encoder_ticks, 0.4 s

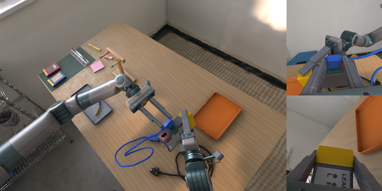R joints 43 43 -43 108 -134 37 89, 759 -154 866, 77 57 -29, -6 -39 -92, 82. L joints 63 19 -54 72 -49 62 -69, 677 -95 937, -17 -98 -11, -99 17 2, 41. Torso joints 557. Camera 451 -275 1588, 35 42 -84, 60 -79 -14
2542,2537,1562,3280,523,2471,3063,82,2763,2262,1435,2868,1492,2758,1263,41,557

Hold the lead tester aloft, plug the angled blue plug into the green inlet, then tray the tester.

2546,2533,1568,3283,525,2490,3080,72,2760,2258,1428,2865,1485,2757,1263,31,557
